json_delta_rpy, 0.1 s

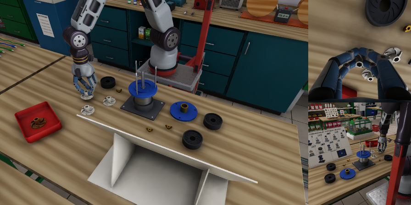R 728 -203 43, 0 0 -100, -25 97 0, 0, tips 18 -8 146, 18 5 146, -18 14 147, -18 -16 147. Base. Camera 1255 375 611, -68 -30 -66, -43 90 3

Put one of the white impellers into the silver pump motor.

{"arm": {"position": {"x": -0.3, "y": 2.3, "z": 17.7}, "rotation": {"roll": 0.0, "pitch": 0.0, "yaw": -4.3}}}
